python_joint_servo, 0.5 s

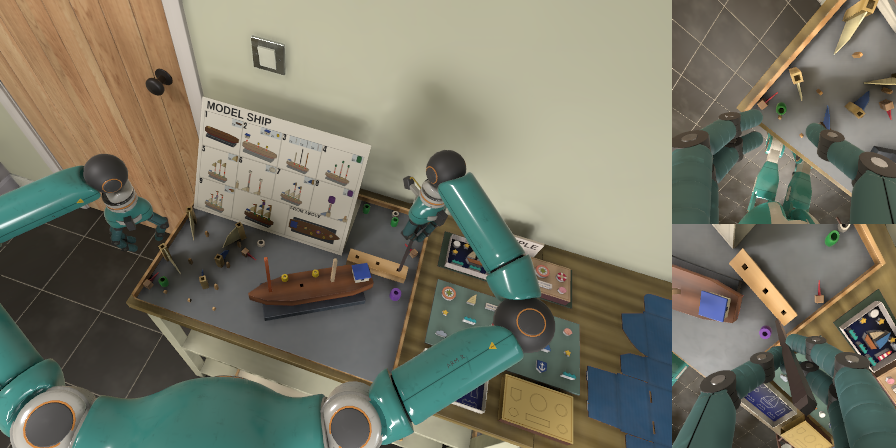R joints 139 96 -95 93 110 -100 83, 488 -405 1028, 1 0 -100, 55 -83 0, 0, tips 0 -6 145, 12 10 148, -12 3 145. L joints 127 78 -81 106 -70 94 -13, 487 220 984, 1 0 -100, 35 -94 0, 40, tips 0 29 146, 12 -28 147, -12 -27 147. Torso joints 378. Base. Camera -24 -143 1839, 55 -8 -83, -2 -100 8
right.servo_j([2.422, 1.677, -1.661, 1.631, 1.917, -1.744, 1.446])
right.gripper.move(0.000)
right.move_thumb(0.000, -0.006, 0.145)
right.move_index(0.012, 0.010, 0.148)
right.move_middle(-0.012, 0.003, 0.145)
left.servo_j([2.224, 1.357, -1.407, 1.855, -1.229, 1.637, -0.221])
left.gripper.move(0.040)
left.move_thumb(0.000, 0.029, 0.146)
left.move_index(0.012, -0.028, 0.147)
left.move_middle(-0.012, -0.027, 0.147)
torso.move(0.378)
base.move(0.000, 0.000, 0.000)

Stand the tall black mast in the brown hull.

right.servo_j([2.506, 1.656, -1.645, 1.625, 1.951, -1.829, 1.494])
right.move_thumb(0.000, 0.004, 0.141)
right.move_index(0.012, -0.003, 0.142)
right.move_middle(-0.012, 0.001, 0.143)
left.servo_j([2.225, 1.358, -1.407, 1.855, -1.229, 1.638, -0.221])
left.move_thumb(0.000, 0.029, 0.145)
left.move_index(0.012, -0.027, 0.146)
left.move_middle(-0.012, -0.027, 0.146)
